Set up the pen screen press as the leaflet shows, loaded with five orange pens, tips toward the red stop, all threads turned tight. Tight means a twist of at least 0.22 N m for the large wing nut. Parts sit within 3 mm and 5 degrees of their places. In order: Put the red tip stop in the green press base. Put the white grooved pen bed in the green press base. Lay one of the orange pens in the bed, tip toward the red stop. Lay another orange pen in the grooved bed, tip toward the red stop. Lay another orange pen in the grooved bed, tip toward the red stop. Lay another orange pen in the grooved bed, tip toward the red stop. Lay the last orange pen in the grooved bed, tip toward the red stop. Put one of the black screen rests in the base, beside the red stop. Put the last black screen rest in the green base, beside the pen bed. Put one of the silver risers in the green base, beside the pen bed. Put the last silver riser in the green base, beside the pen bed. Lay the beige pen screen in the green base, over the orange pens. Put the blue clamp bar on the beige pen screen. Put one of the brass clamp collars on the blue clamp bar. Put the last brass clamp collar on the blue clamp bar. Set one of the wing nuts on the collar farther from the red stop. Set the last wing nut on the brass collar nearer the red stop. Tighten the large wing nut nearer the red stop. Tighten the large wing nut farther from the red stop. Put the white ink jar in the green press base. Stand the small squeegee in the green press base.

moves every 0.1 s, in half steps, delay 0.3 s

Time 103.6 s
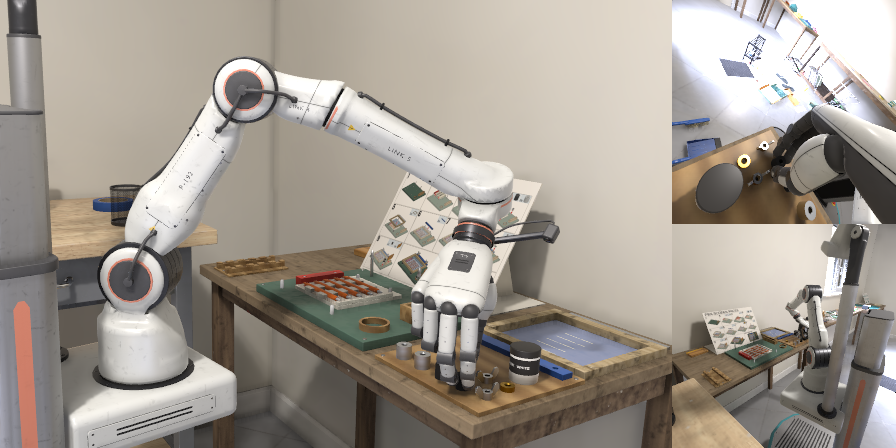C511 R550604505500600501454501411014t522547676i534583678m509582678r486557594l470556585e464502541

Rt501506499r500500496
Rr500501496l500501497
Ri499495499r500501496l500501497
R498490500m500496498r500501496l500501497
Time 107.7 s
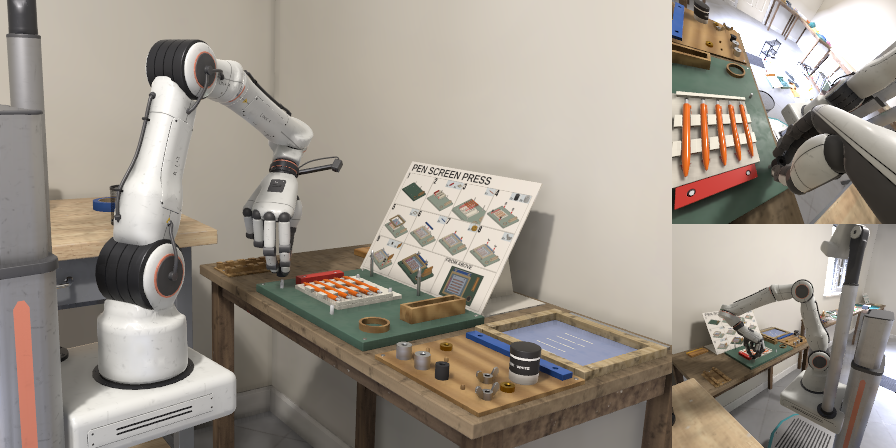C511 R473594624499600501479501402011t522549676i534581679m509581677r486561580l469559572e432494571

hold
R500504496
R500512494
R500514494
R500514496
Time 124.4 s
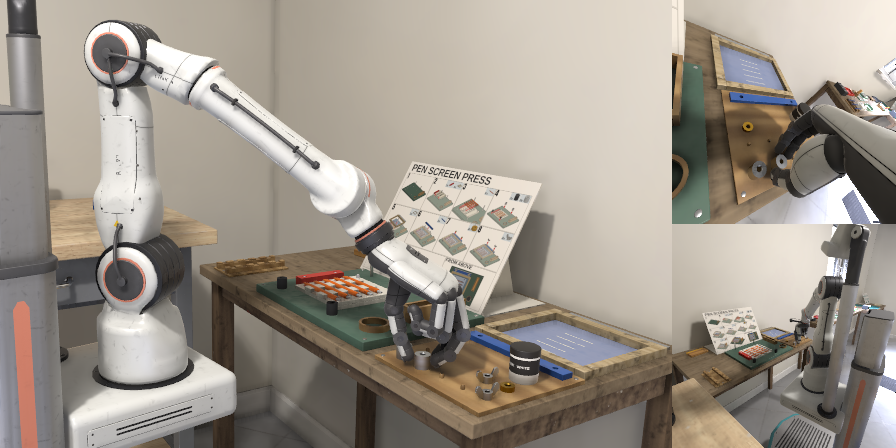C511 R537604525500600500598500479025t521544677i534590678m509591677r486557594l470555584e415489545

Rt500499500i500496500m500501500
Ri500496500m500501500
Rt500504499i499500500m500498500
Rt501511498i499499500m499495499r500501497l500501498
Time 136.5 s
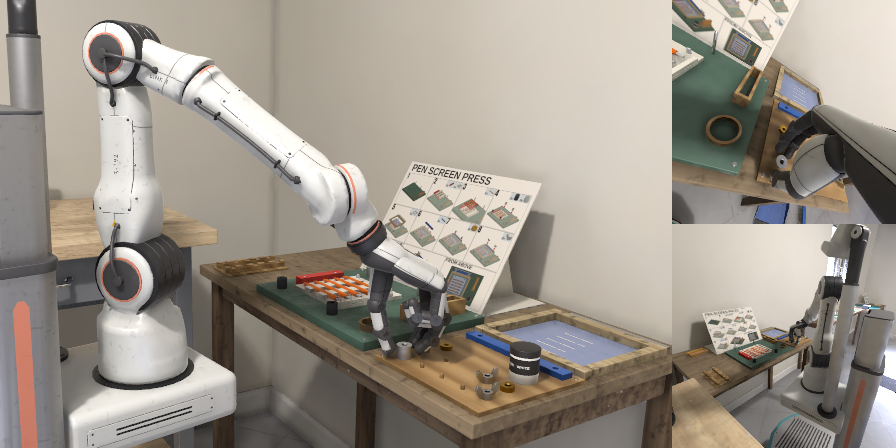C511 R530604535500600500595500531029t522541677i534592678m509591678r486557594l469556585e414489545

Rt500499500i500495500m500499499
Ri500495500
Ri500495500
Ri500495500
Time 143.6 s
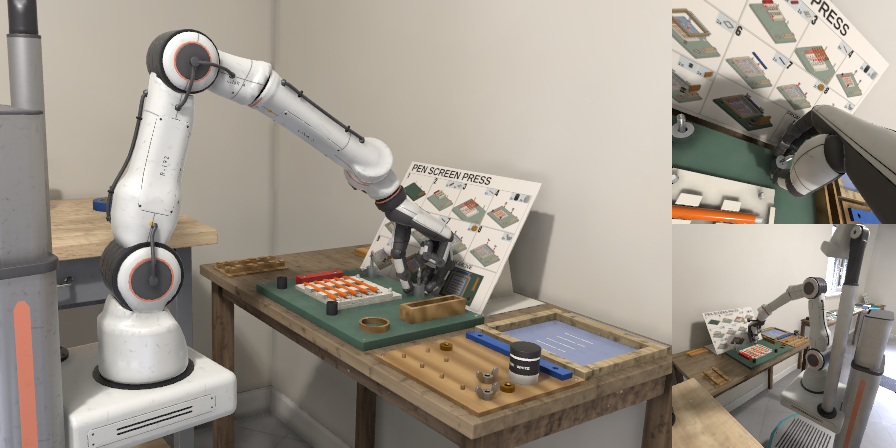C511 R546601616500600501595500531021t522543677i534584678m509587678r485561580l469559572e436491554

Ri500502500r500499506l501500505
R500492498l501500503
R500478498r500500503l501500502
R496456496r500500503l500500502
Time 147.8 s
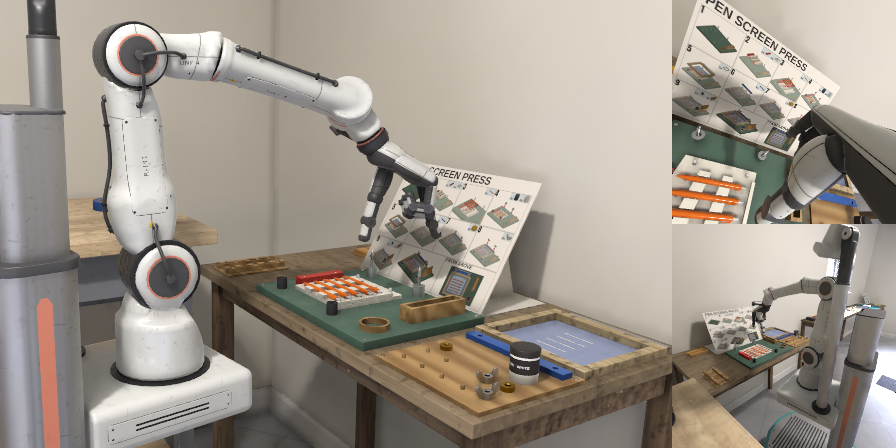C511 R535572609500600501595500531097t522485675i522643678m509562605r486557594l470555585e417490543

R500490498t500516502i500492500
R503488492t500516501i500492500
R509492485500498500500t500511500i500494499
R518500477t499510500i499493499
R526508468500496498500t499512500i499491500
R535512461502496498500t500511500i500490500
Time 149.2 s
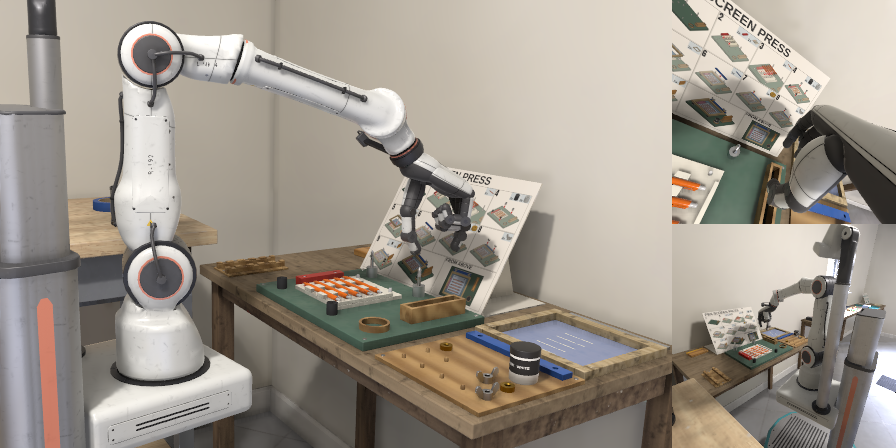C511 R551576594502600502592498538040t521524670i521609673m509562605r486557594l470555585e425489548

R552518474502496496500t502512493i501494499
R552518476
R554520476500496496500t499495503
R555520478502496496500t500498499i501495499m500500498r500500498l500501498
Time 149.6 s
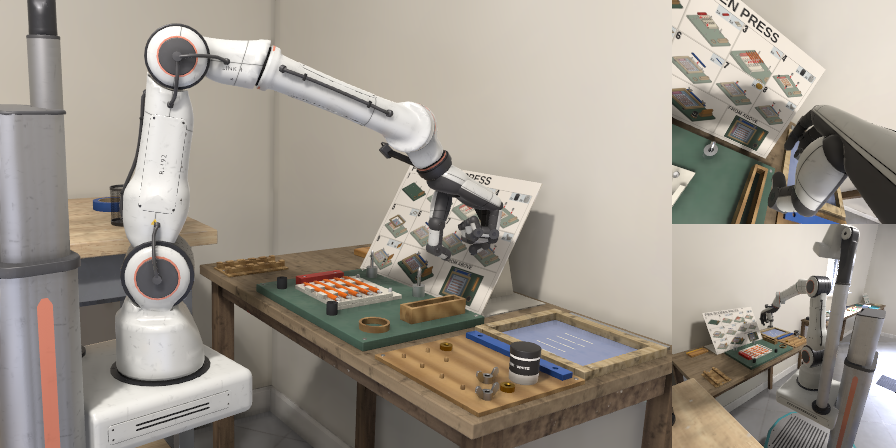C511 R564580588503600503591496541024t523533657i524595657m509562605r486557594l470555585e436490550

R555518480502496496500t501503499i500499500m499500500r500500501l501500500
R557518480t501505498i500498500r500500499
R557518482500496496500i499502501m500500502r500500501l500500501
R557518484502496496500t500501500i500499500m500500501
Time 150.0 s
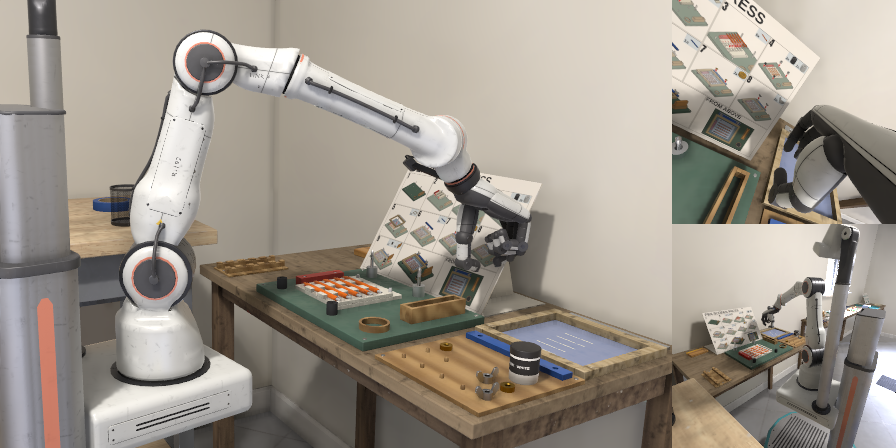C511 R576585583504600504590495544020t523536656i525592656m509562605r486557593l470555584e448492550

R555518484502496496500t500503499i500496499m500500497r500501497l500501497
R555518484t500501500i500501500m500500501r500500501l501500500
R557516486502498498500m500500501r500500501
R559518490502496498500i500502501l500499502
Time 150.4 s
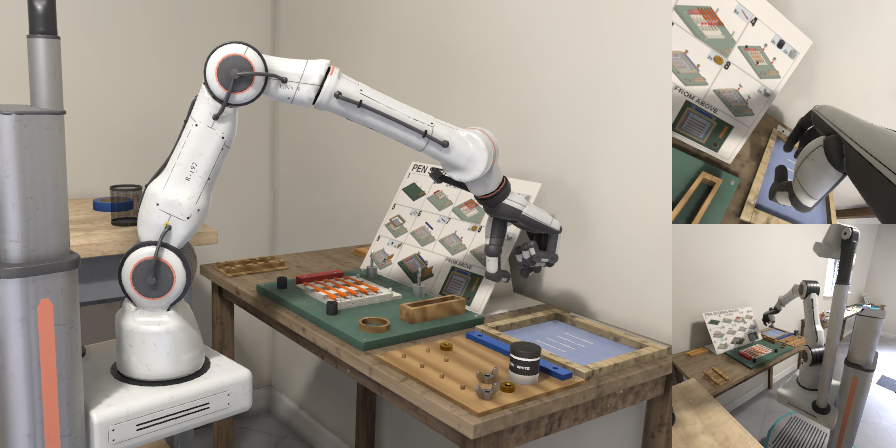C511 R589589579505600504588494547014t524541654i525591656m509562605r486557594l470556584e460496550

R557518490502496496500
R557518490
R557516490500498496500
R558518492500496496500
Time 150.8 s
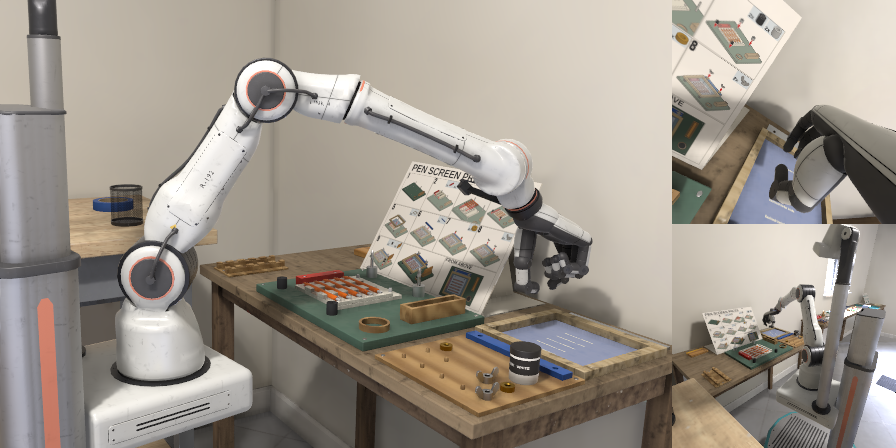C511 R602593576505600505587493549013t524542654i525592656m509562606r486557594l470556584e473503549

R558520494502496496500
R556520494502498496500
R552518494502498496500
R544518497
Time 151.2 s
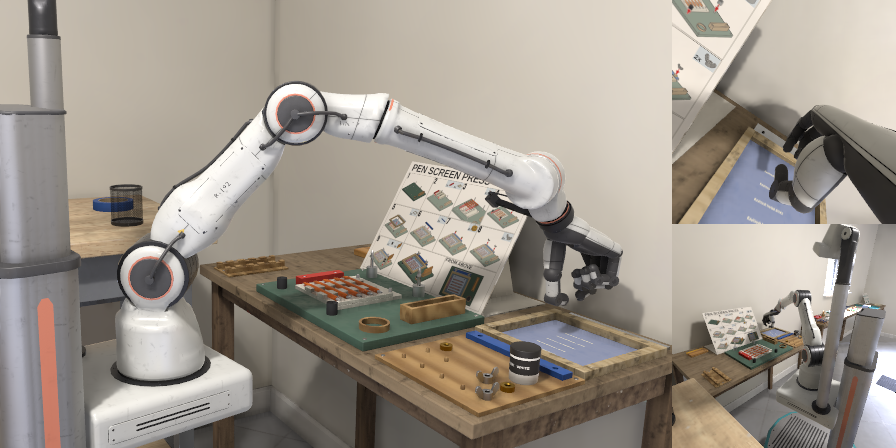C511 R615598573506600505585492552013t524542654i525591657m509562605r486557594l470555585e485512548

R536516497502498496500
R522512500
R510508499
hold
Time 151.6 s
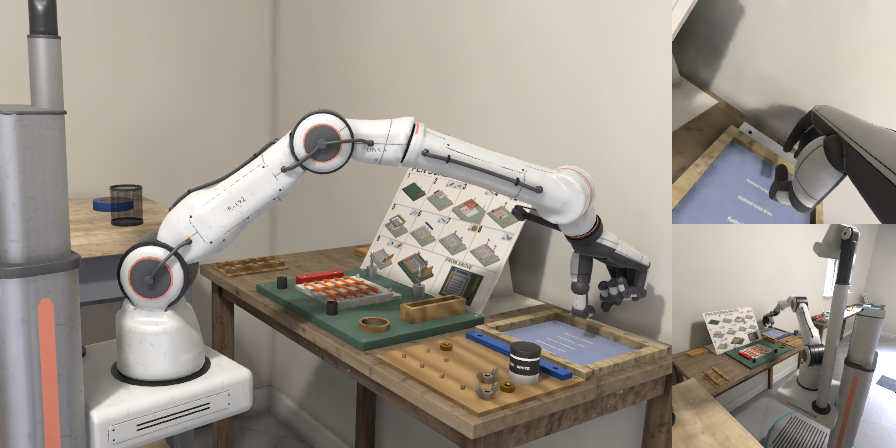C511 R625602572507600506584491553013t524542654i525591657m509562605r486557594l470555585e495523547

hold
hold
hold
hold
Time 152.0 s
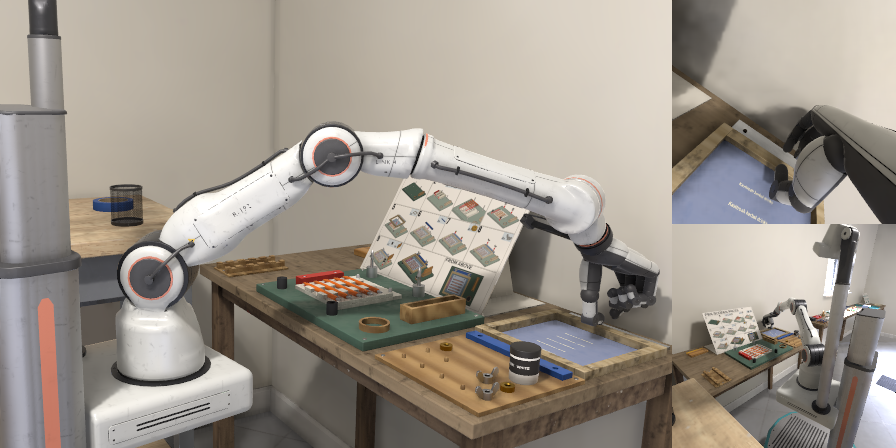C511 R630605572508599507583489554013t524542654i525591657m509562605r486557594l470555585e498527546

R496496502
hold
hold
hold
R496510504498500500500
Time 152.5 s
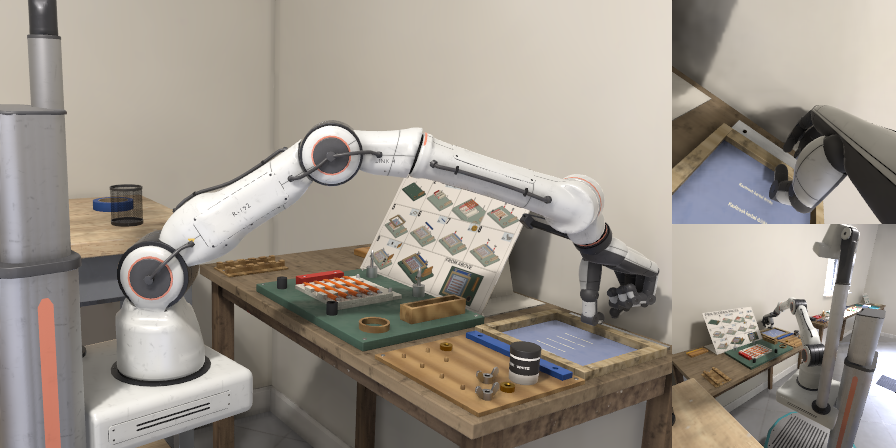C511 R630605572509599507583489554013t524542654i525591657m509562605r486557594l470555585e498526546

R494520506
R494526506
R498522502
R498516500
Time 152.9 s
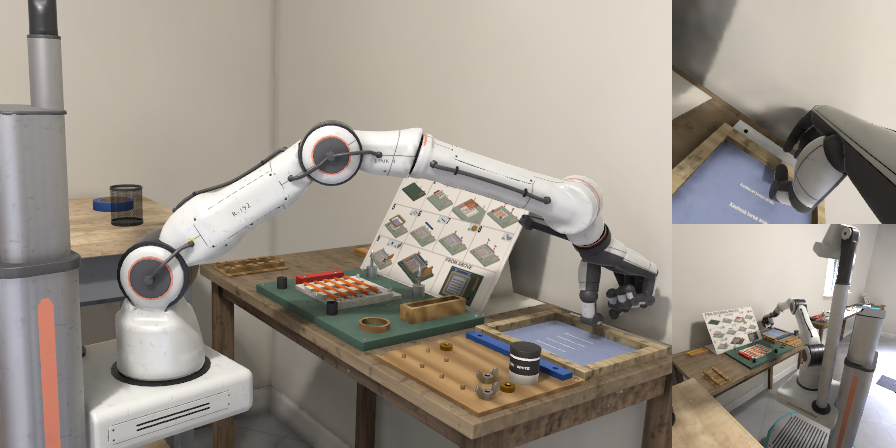C511 R630606573509599506583489554013t524542654i525591657m509562605r486557594l470555585e498526547

R498508500
hold
hold
Rt500503501i500497500
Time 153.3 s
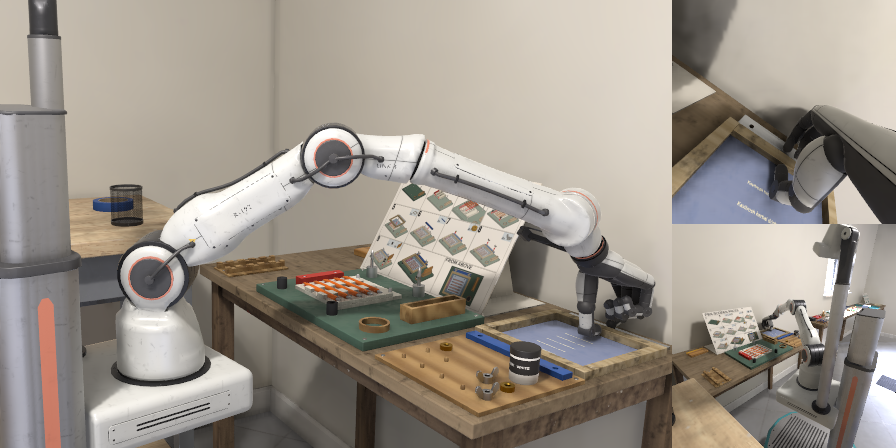C511 R630611574508599506583490554013t524542654i525591657m509562605r486557594l470555585e498527547

Rt500506500i500495500
Ri500495500
Ri500495500
Rt500497500i501495500
Ri501495500
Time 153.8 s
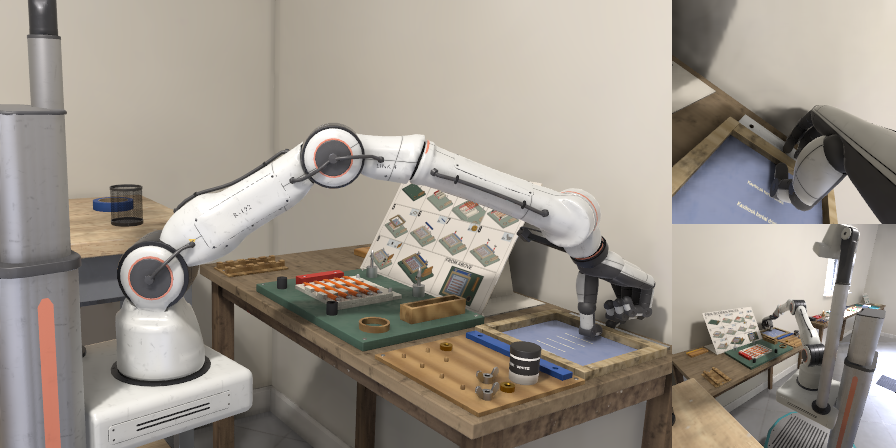C511 R630611574509599506583489554008t524546655i525588657m509562605r486557594l470555585e499527547

Rt500499500i500499500
Rt501507498i501494497m500500498r500500498l501501498
Rt502515494i502489493m500499495r500500496l501501496
Rt502519492i503484491r500500496
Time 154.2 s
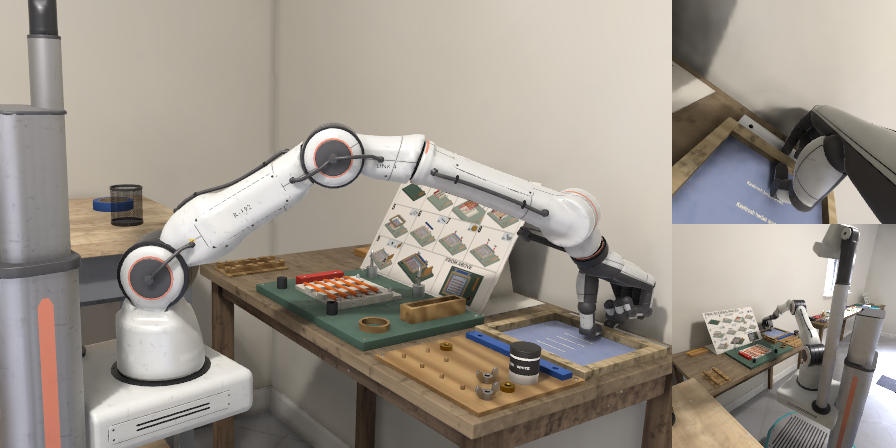C511 R630611573509599506584489554008t524544655i526584657m509562605r486557594l470555585e499527547

R498498500m500500495r500500496l501501496
Rt502518492i503484492m500500495r500500496l501501496
Rr500500496
Rt502518492m500500496r500501496l500501497
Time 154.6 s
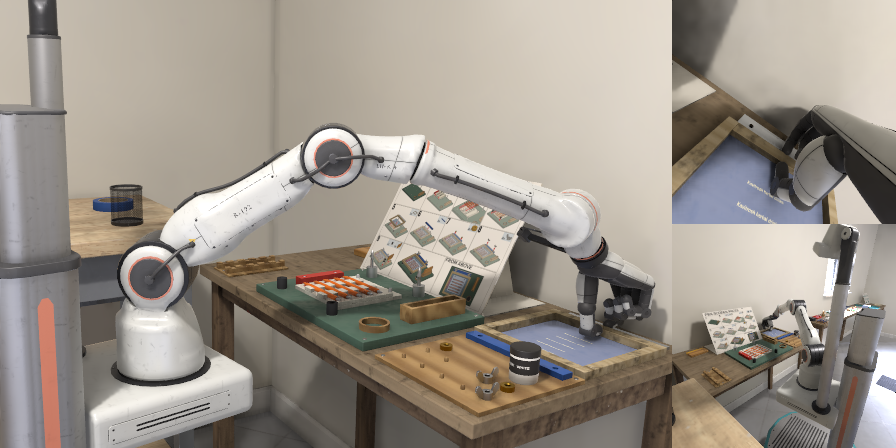C511 R629612573508599506584490554004t525547654i526583655m509561601r486557590l470556581e499528547

Rm500500496r500501496l500501497
R498496500
R496490500502498496500m500501496r499501496l500501497
R496478498505498492500
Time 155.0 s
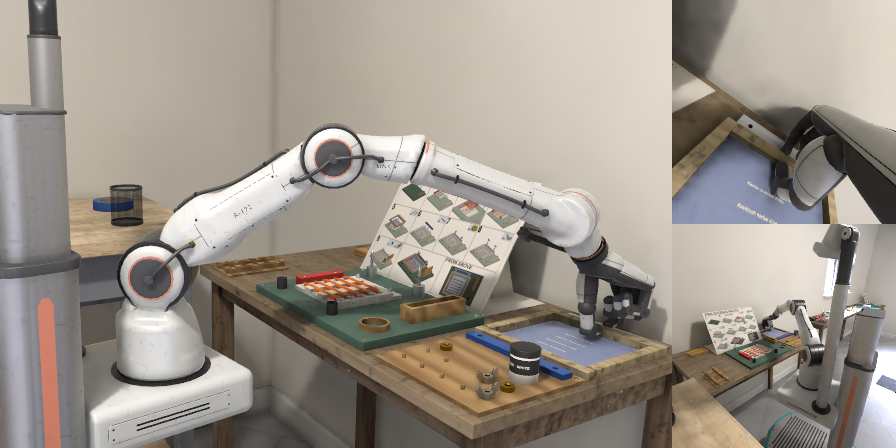C511 R629612573508599506584490554004t525547654i527583656m509561595r486558585l470558577e499528547

R494456496511500483500
R487436493516500475500m500502498r500502498l500501499
R483416489520500470500
R479402488520500470500
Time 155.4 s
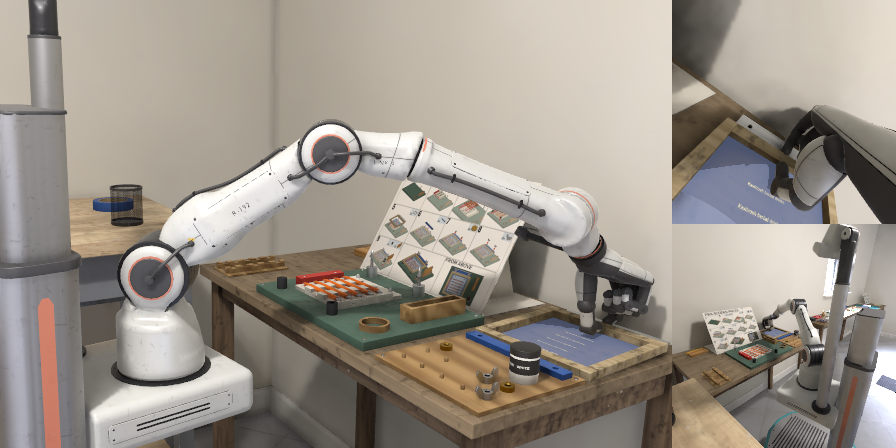C511 R629609573512599508583485554004t525547655i527583656m509562591r486558581l469559573e497526547

R477396488518500475500
R477402488514498479500
R477424486509498485500
R475456488506500494500
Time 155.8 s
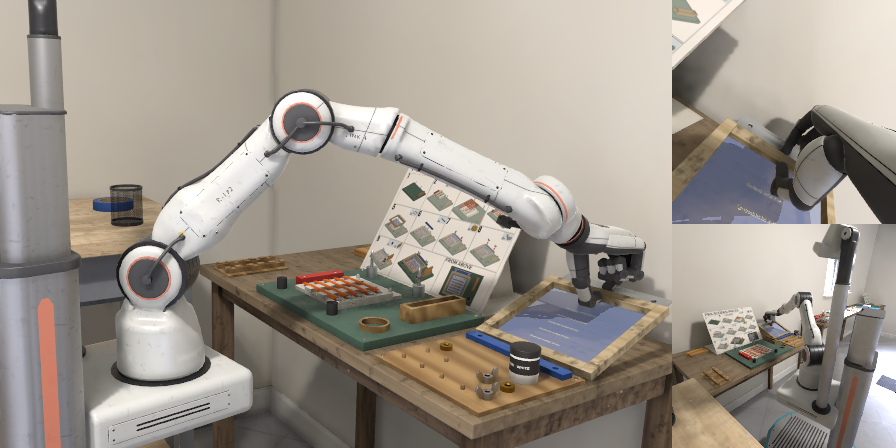C511 R627590572533592521577461550005t525547655i527582656m509564589r486560580l469560573e487514544

R481498491500500504500
R490534495495500512500
R502570504488500521500
R513586509482498527500
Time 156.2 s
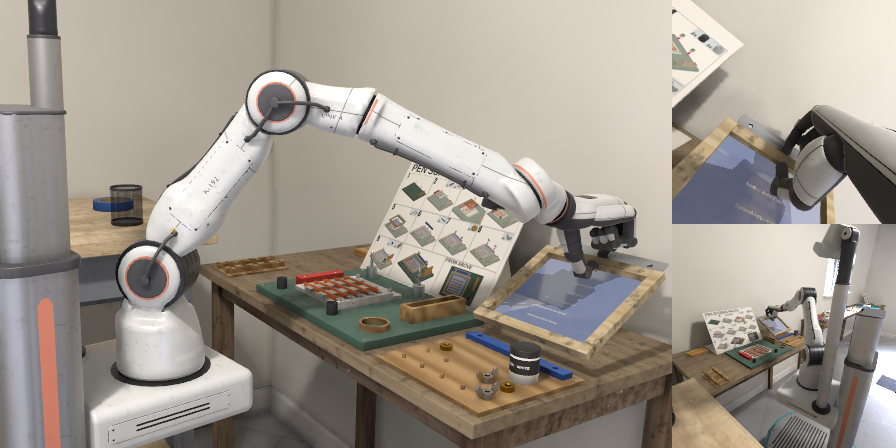C511 R623577569542587526573450547005t525547655i527582656m509564589r486560580l469560573e477506542

R515586511480500532500
R513578511478500532500
R509568509478500528500
R504558506482500523500
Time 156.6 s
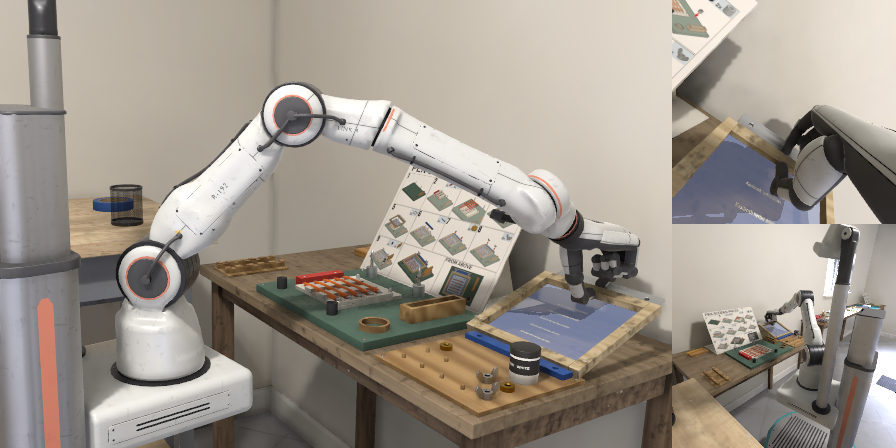C511 R624594570526595518579468552005t525547655i527582656m509564589r486560580l469560573e483511543

R502538502487500517500
R500522500493500511500t502514493i502488494r500501499
R498508500496500504500t500505498i500496498r500501500
Rt500499500i500501500r500499500
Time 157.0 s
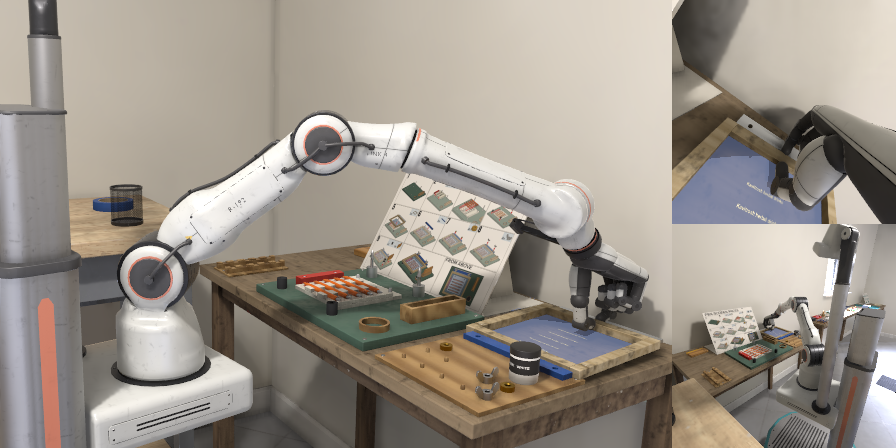C511 R625609570506600504584493554005t525547655i527582656m509564589r486560580l469560573e495522546

Rt500498500r500499500
Rt500498500i500502500
Rt500498500i500502500
Rt500495501i499507500m500499502r500500502l500499502
